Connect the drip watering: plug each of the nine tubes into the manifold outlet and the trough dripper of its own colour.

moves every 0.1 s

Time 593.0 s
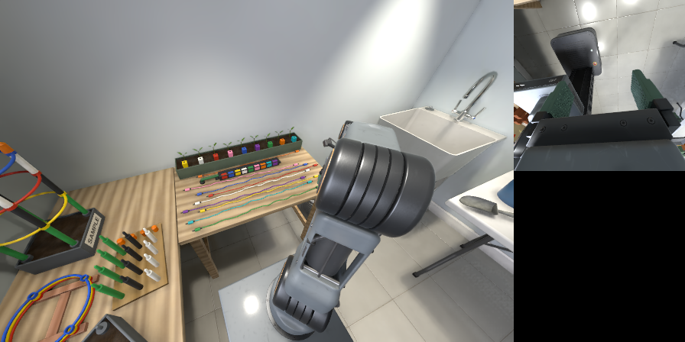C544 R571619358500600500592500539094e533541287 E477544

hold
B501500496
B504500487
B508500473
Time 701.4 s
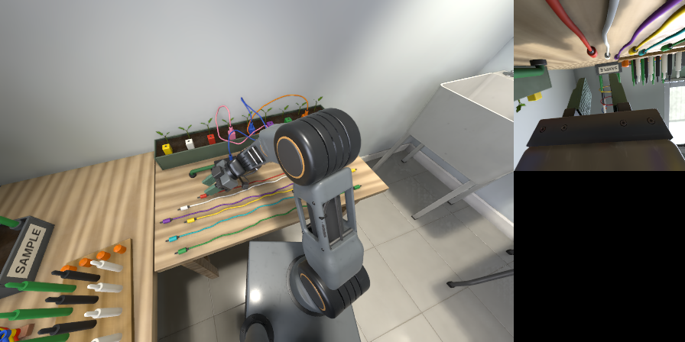C553 R455639334419551472533500406032e523550300 E501553

R500501500
hold
hold
R495504498498500500489
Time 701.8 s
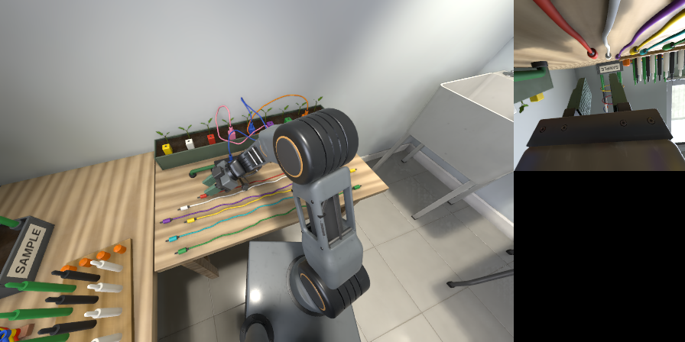C553 R455639334418550472532500405032e523550300 E501553

R489508497496500499500
R487512498495500498500
R490514499495501498500
R493515499495501498500
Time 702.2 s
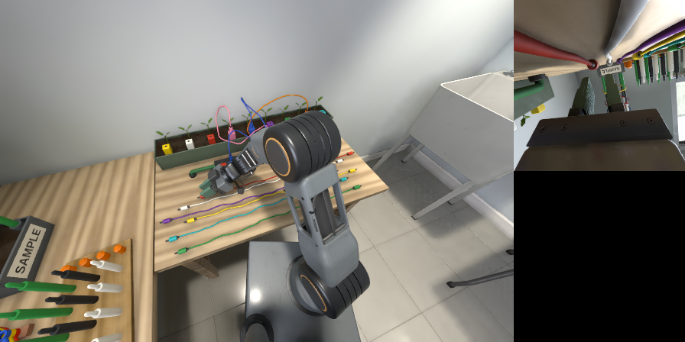C553 R450645333419550469532492406021e519553303 E501553

R495515499495501498500
R497512500
R500509500
R500505500
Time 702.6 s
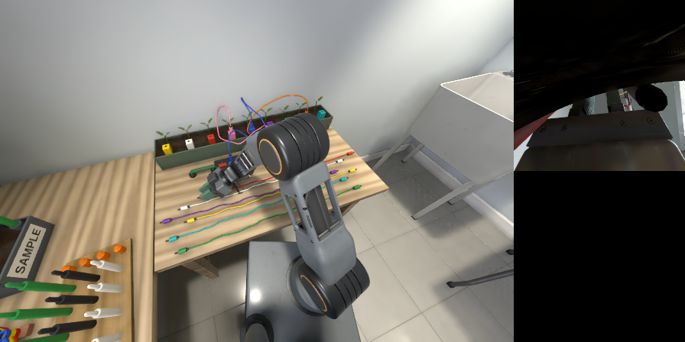C553 R449649333420550467531488406021e516556306 E501553

hold
hold
R500501501500500500479
hold
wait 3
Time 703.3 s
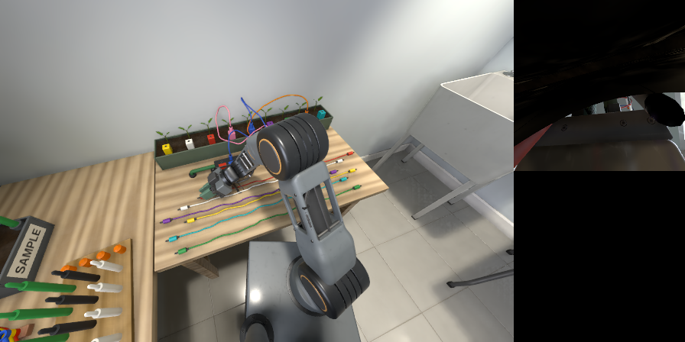C553 R449649333419549467531488406014e516557306 E501553

hold
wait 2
R501495499
R501489499
R500481500503498499500
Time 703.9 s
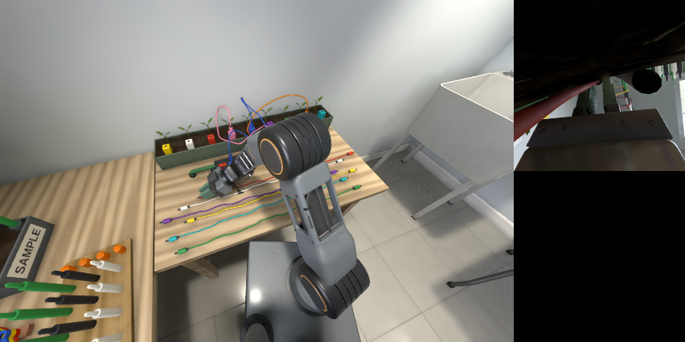C553 R449648333419549467531488406013e517555305 E501553

R500477501506495498500
R500472501510491496500
R500470502513489495500
R501469502514488495500
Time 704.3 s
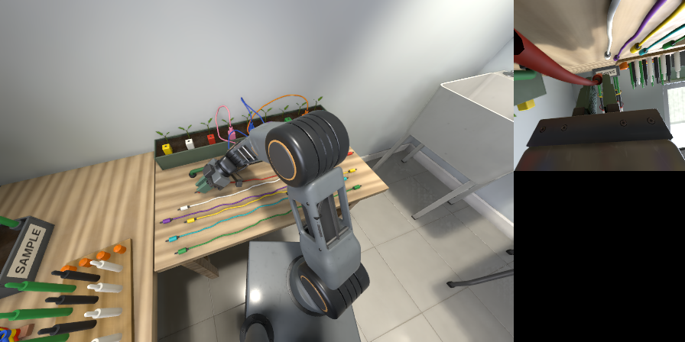C553 R449637334426558466541499409013e520550298 E501553

R501469502514488495500
R502470502514488495500
R502470503515488495500
R504470503515488495500
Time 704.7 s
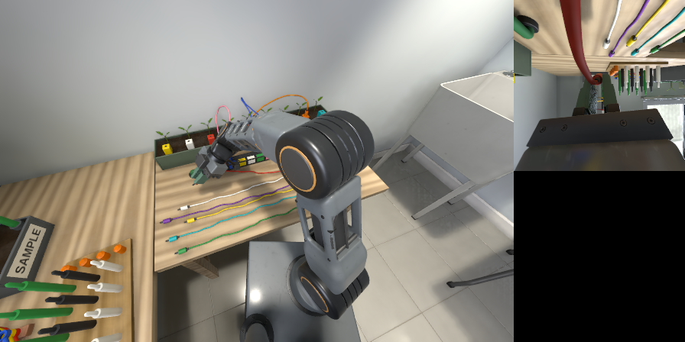C553 R450624335436570467556513418013e523546291 E501553

R505471503514488495500
R507472504514488495500
R508472506514488495500
R510474506514488495500
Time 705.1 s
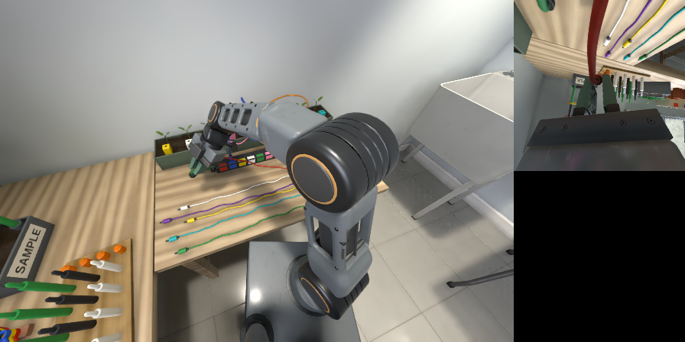C553 R453612337447580473571524433013e526543286 E501553

R512476508514488495500
R515480509514488495500
R518484511514488495500
R520488512515488495500
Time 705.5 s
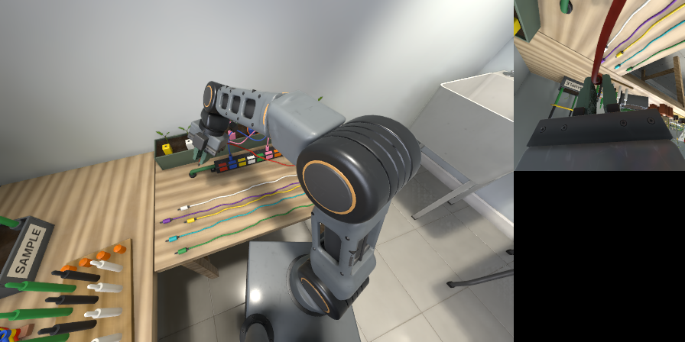C553 R459603340457588482583530453013e529541282 E501553

R521492513515488495500
R521496513514488495500
R521499515514488494500
R519502517515488494500
